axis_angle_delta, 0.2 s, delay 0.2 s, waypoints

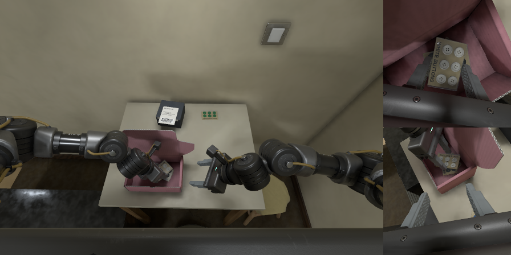R 346 -21 173, 24 64 -73, 93 -36 0, 64. L 405 130 46, 24 -24 -94, -71 -71 0, 53. Base. Head 0 56. Camera 122 -1 788, 56 0 -83, 0 -100 0

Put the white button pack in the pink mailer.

right position: 0.1 0.0 0.1
left position: 0.1 -0.1 -0.3; rotation: 0.73 0.64 0.25 0.2; gripper: 6.4
base: 0.1 0.0 0.0
head: 0.4 -0.9
